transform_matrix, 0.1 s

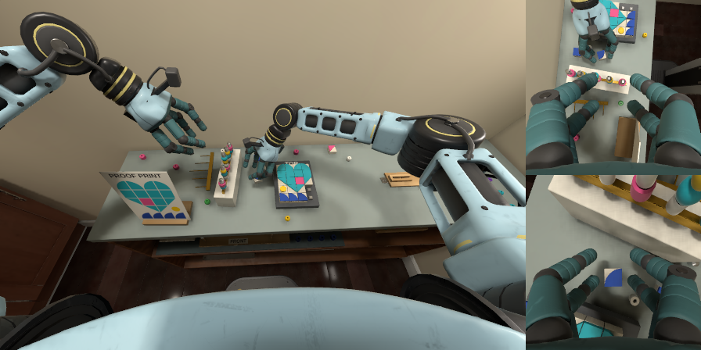R 480 12 67, -17 47 -87, 94 33 0, 36, tips 19 -26 131, 19 26 131, -19 26 131, -19 -26 131. L 431 137 274, 3 -53 -85, -100 -7 0, 35, tips 19 26 131, 19 -26 131, -19 -26 131, -19 26 131. Base. Head -3 56. Camera 125 -3 570, 55 -3 -83, -5 -100 0
right matrix: -0.287 0.943 -0.167 0.480 0.817 0.333 0.471 0.012 0.500 -0.001 -0.866 0.067; gripper: 0.036; thumb: 0.019 -0.026 0.131; index: 0.019 0.026 0.131; middle: -0.019 0.026 0.131; ring: -0.019 -0.026 0.131
left matrix: 0.060 -0.998 0.035 0.431 -0.848 -0.069 -0.525 0.137 0.527 0.002 -0.850 0.274; gripper: 0.035; thumb: 0.019 0.026 0.131; index: 0.019 -0.026 0.131; middle: -0.019 -0.026 0.131; ring: -0.019 0.026 0.131
base: 0.000 0.000 0.000
head: -0.050 0.980

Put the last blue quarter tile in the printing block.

right matrix: -0.288 0.943 -0.166 0.481 0.817 0.332 0.472 0.012 0.500 0.000 -0.866 0.061
left matrix: 0.060 -0.998 0.034 0.432 -0.848 -0.069 -0.526 0.137 0.527 0.002 -0.850 0.274; ring: -0.019 0.025 0.131
